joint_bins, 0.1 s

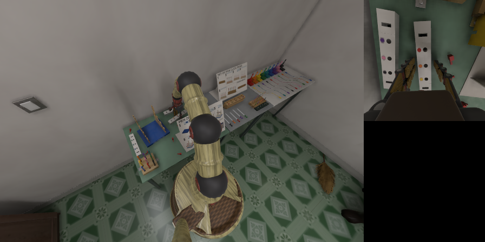R joints 21 41 31 73 1 35 62, 641 -234 26, 0 0 -100, -99 -11 0, 56. Torso joints 249. Camera 39 147 970, 46 -33 -82, -58 -82 0

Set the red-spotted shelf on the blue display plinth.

128 128 128 128 128 128 128 48 128
